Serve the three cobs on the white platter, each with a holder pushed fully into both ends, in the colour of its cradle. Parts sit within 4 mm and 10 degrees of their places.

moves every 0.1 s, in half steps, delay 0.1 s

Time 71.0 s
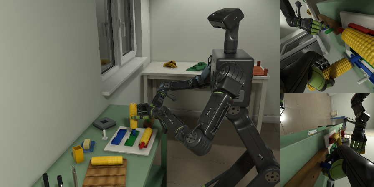C520 R510672625434575495508500400004t515533624i516560625m506544573r490540565l479539558e607634678 L486648574405524519479494402038t515482624i521429625m505429625r487430622l473433609e556635473

Ri507467483m500500497r500500497
R501494499t504533484m500500497r500500497l501500498
R501488499m500500497r500500497l500500498
R500478500m500500497r500500497l500500498
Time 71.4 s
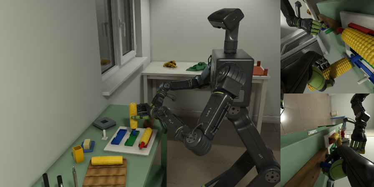C520 R510672625434575495508500400003t515534624i516560625m506544569r490540561l479540555e607634678 L486648574405524519479494402038t515482624i521429625m505429625r487430622l473433609e556635473

R501468501
R500458497m500500497r500501497l500501498
R499450493
R496438487500498500500i507467482m500500497l500501498
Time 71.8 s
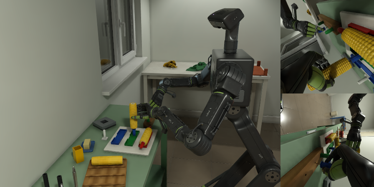C520 R510663625434575495508500400003t515534624i516560625m507544566r490541558l478540553e606632680 L486648574405524519479494402038t515482624i521429625m505429625r487430622l473433609e556635473

R492424477500496500500
R489412470500494500500m500501497r500501499l500501498
R486408467500492500500
R483406464500492500500
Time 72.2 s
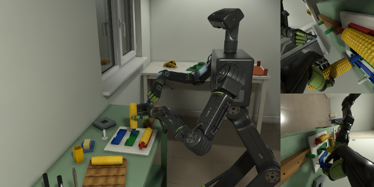C520 R507645619434575492512500401003t514534624i516560625m507545563r490542557l478541551e596628680 L486648574405524519479494402038t515482624i521429625m505429625r487430622l473433609e556635473

R485406463499492501500r500501499
R482412457499492501500
R478422447500492500500
R472434436500492500500
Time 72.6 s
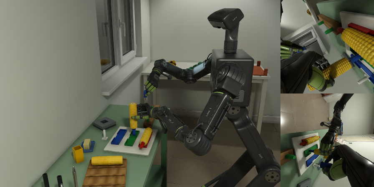C520 R502626609435575488518500402003t514534624i516560625m507545563r490542556l478542551e581623676 L486648574405524519479494402038t515482624i521429625m505429625r487430622l473433609e556635473

R466444428500492500500
R465452421501492501500
R467460422500492503500
R469474428499492501500
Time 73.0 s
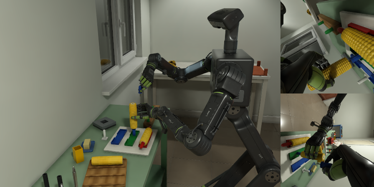C520 R494616593435574484524500403003t514534624i516560625m507545563r490542556l478542551e564618665 L486648574405524519479494402038t515482624i521429625m505429625r487430622l473433609e556635473

R472490434499492501500
R476500444499494501500
R479508451500494500500
R485508463501494501500
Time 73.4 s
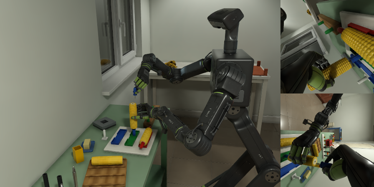C520 R488616579436575481529500404003t514534624i516560625m507545563r490542556l478542551e556616654 L486648574405524519479494402038t515482624i521429625m505429625r487430622l473433609e556635473

R491506476
R496502487499498501500
hold
hold
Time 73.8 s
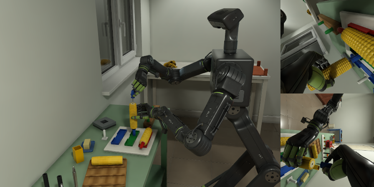C520 R486617575436574479531500405003t514534624i516560625m507545563r490542556l478542551e554616651 L486648574405524519479494402038t515482624i521429625m505429625r487430622l473433609e556635473

hold
hold
Rt506532484r499501500
R503498503
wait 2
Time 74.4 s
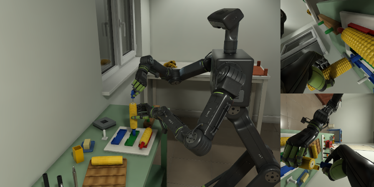C520 R486617576436574479531500405003t515534623i516560625m507545563r490543556l478542551e554616651 L486648574405524519479494402038t515482624i521429625m505429625r487430622l473433609e556635473

hold
R501502504501500499500
R498506507
R500506506501500499500
R503504503
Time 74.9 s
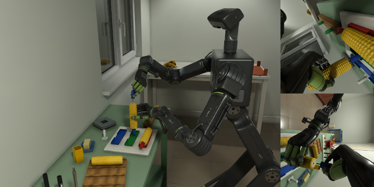C520 R486618577437575480531500405003t515534623i516560625m507545563r489543556l478542551e554616652 L486648574405524519479494402038t515482624i521429625m505429625r487430622l473433609e556635473

hold
R503500500
hold
hold
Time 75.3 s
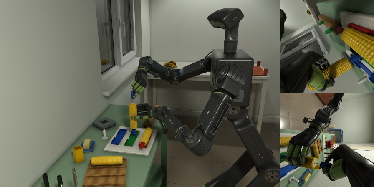C520 R486619577437575480531501405003t515534623i516560625m507545563r489543556l478542551e554616652 L486648574405524519479494402038t515482624i521429625m505429625r487430622l473433609e556635473

R501498501499500501500
R501500501
R501504501
R503506500
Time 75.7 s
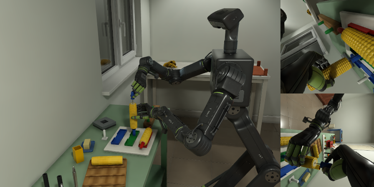C520 R485619577437575479531500405003t515534623i516560625m507545563r489543556l478542551e555617652 L486648574405524519479494402038t515482624i521429625m505429625r487430622l473433609e556635473

R503506500
R504504502
R503502503
hold
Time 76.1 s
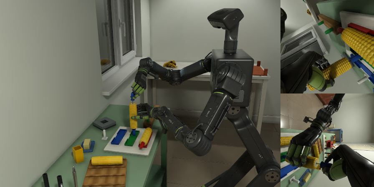C520 R486621577437575480531500405003t515534623i516560625m507545563r489543556l478542551e555618652 L486648574405524519479494402038t515482624i521429625m505429625r487430622l473432609e556635473

R503498500
hold
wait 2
R503500500499500499500
R501504499
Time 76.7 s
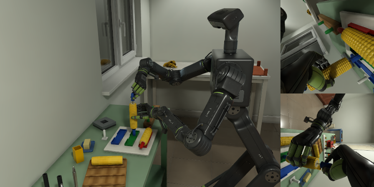C520 R486622577437575479531500405003t515534623i516560625m507545563r489543556l478542551e555618652 L486648574405524519479494402038t515482624i521429625m505429625r487430622l473432609e556635473

R500508500493500495500
R500514503489500494500
R501520504487500495500
R503528503490500495500 L501498501
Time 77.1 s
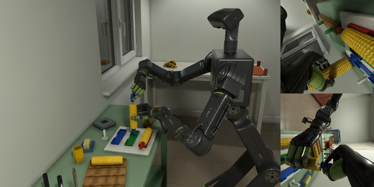C520 R485624577440575474531492405003t513534623i516560625m507545563r489543556l478542551e557621652 L486648574405524519479494402038t515482624i521429625m505429625r487430622l473433609e556635473

R501530504493500495500 L503508500
R501532504494500497500 L503516500
R501536507496500498500 L503514500
R498534507497500497500t511532485i507467483
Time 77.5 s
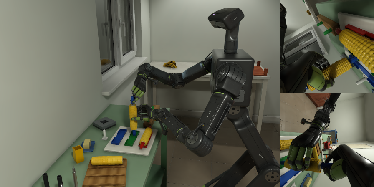C520 R485628577440574469531486406003t510535623i516560625m507545563r489543556l478542551e560624652 L486651574405523519479494402038t514482624i521429625m505429625r487430622l473432609e557636473

R498534507499500496500
R500534506t509531485
R500524506
hold
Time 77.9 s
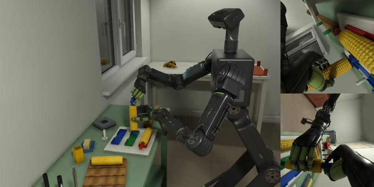C520 R485630577441574468531484406002t510536622i515561625m507545563r489543556l478542551e561626652 L486651574405523519479494402038t514482624i521429625m505429625r487430622l473432609e557636473

hold
R500514500507502499500
R500506497511502500500
R502500496513500502500
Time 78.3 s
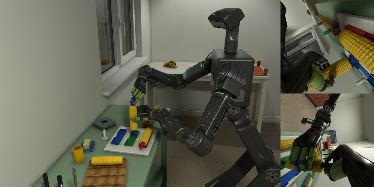C520 R485630577440575471530487406002t511535623i516561625m507545563r489543556l478542551e560625652 L486651574405523519479494402038t514482624i521429625m505429625r487430622l473432609e557636473

R503494494513500502500
R503494497
hold
R503496500
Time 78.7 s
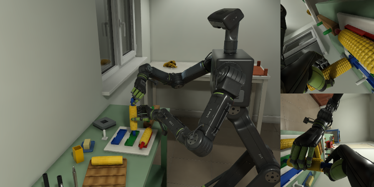C520 R485629577440576475531493405003t512535623i516560625m507545563r489543556l478542551e559623651 L486651574405523519479494402038t514482624i521429625m505429625r487430622l472432609e557636473

Rt506532485
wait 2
R503494500t502518494i503482493 Lt500471492i501517495m500507498r500505499l500501500
R504492502t500501500i500501500
R508484503t500498500i500502500
R514472506t500497499i499505500
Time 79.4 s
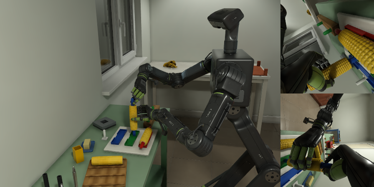C520 R486628577440576475530493405006t512532624i515562625m507545563r489543556l478542551e559623652 L486651574405523519479494402038t514482624i522430625m504429625r487430622l473432609e557636473

R523456514t501493500i500507500m500500502r500499502l500499501 L503494500i499515496
R530450524t502492500i500507500m500497504r500498505l501498505 L500488500500498500500
R535460544501502499500t502495501i500504500m500500505r500499504l500499504 L499474501503496497500
R538478563503504500500t502498501m500500506r501497504l501498504 L497462503506492492500
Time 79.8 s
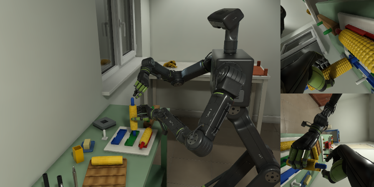C520 R492619582439576476530493405016t514525624i515569625m507543566r490541560l478540554e560620658 L486649574405525518480496402038t514482624i522430625m504429625r487430622l473432609e556636473

R540496582501506501500m500500506r501498504l501499504 L491466502511486482500
R540508597501506501500m500500506l501499504 L486474502517478474500
R538514601503508500500m500499504r500500502l500501503 L481482503521474467500
R540514599503508500500m499500502r500500502l500500502 L480484502521472464500
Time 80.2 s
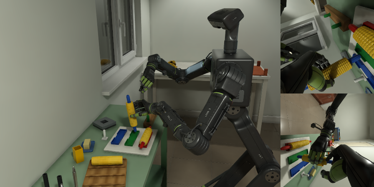C520 R500620603437575480525495403017t515525625i515569625m507543573r491540564l479539559e573621672 L483644574409541508496510401038t514482624i522430625m504429625r487430622l473432609e554637478

R538514598501508501500 L477486499521470464500
R540516597501508501500r500501501 L479488498523470463500
R538524592503508500500r500501501 L479488498523470463500
R537534585503508500500 L478486496523470463500
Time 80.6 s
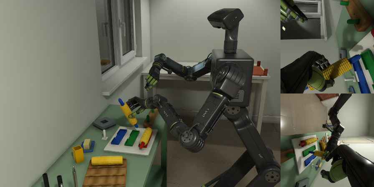C520 R509624624436575485519496402016t515525625i515569625m506543574r491540566l479539560e592620684 L478643573424565498523524406038t514482624i522430625m504429625r487430622l473432609e551639487

R535552571503508500500m500500501 L478490496523470463500
R534570561503508500500 L476496498521470464500
R533580554503508500500 L476504498521470464500
R533584551504508502500 L476514495523470463500
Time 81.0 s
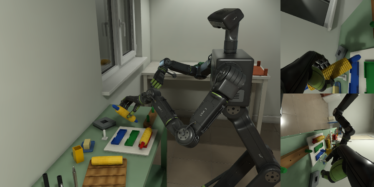C520 R516639639435575490513498401016t515525625i515569625m506543574r491540566l479539560e610620689 L474644573447584496551529419038t514482624i522430625m504429625r487430622l473432609e548640496

R532582547504508502500 L478520493524470464500
R528576542503506500500 L478524493523470466500
R523556531501504501500 L476526492521470464500t501471493
R515534519501504501500 L476526492523470463500
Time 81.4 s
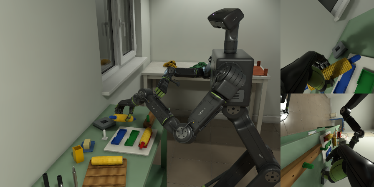C520 R522655649433574494509499400016t515525625i515569625m506543574r491540566l479539560e622620689 L469650572473596503576524439038t514482624i522430625m504429625r487430622l473432609e547641504

R507514507 L476526492523470463500e485490522
L476528492521470464500e477480508
L476524492521472467500e478482509
L482522492518474470500e484484509
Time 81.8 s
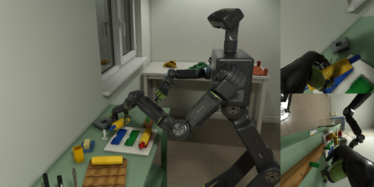C520 R522657650433574495507500400016t515525625i515569625m506543574r491540566l479539560e623621689 L464657571498598517592509461038t514482625i522430625m504430625r487430622l473432609e543638507

L489516494515482478500e486486502
L493508495509490486500e489488497
L496502496503494494500e493492498
L500496497
